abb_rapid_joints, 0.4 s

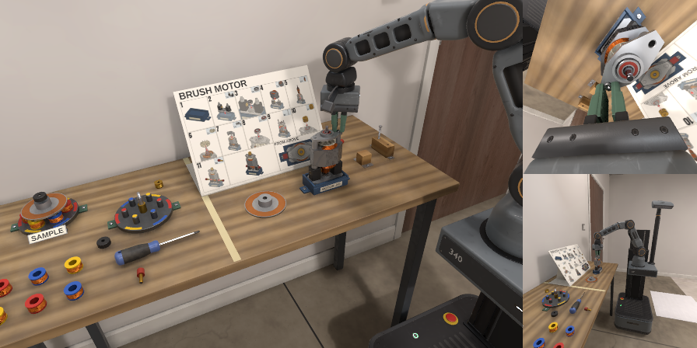R joints 65 22 93 0 66 64, 259 -422 173, -1 2 -100, 78 -62 -2, 9. Torso joints 433. Base. Camera 777 345 634, -29 -78 -56, -92 39 -6
MoveAbsJ [64.7,22.1,93.4,-0.1,65.6,63.9], vmax, fine, tool0;
g_MoveTo 9.4;
Set_torso [433.2];
Set_base [0.0,0.0,0.0];

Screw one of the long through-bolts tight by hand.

MoveAbsJ [64.9,20.9,95.3,0.1,64.8,101.2], vmax, fine, tool0;
g_MoveTo 0.4;
Set_base [0.1,0.0,0.0];
